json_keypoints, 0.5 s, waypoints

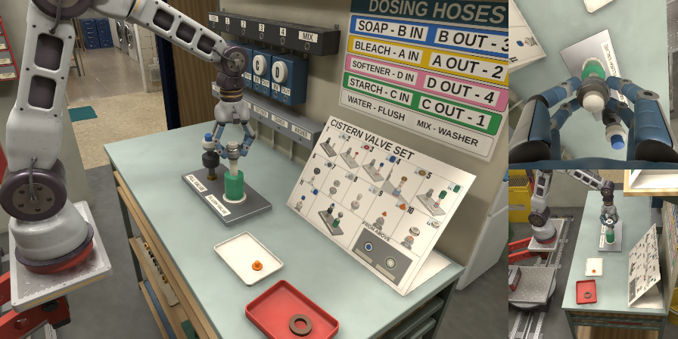R 777 -55 190, 0 -1 -100, -94 34 0, 37, tips 19 -26 147, 18 27 147, -18 26 147, -18 -26 147. Camera 350 -830 621, 47 73 -49, 84 -54 0
{"arm": {"points": [777.2, -54.2, 309.6, 803.7, -64.8, 189.7, 750.4, -45.4, 189.6], "thumb": [18.7, -26.0, 146.5], "index": [18.4, 26.8, 147.1], "middle": [-18.4, 26.4, 146.7], "ring": [-18.4, -26.0, 146.9]}}

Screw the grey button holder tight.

{"arm": {"points": [777.8, -54.3, 309.9, 792.0, -67.7, 189.9, 762.4, -42.5, 189.8], "thumb": [18.3, -14.0, 142.2], "index": [18.4, 4.4, 139.6], "middle": [-18.4, 5.3, 140.2], "ring": [-18.4, -6.3, 140.4]}}
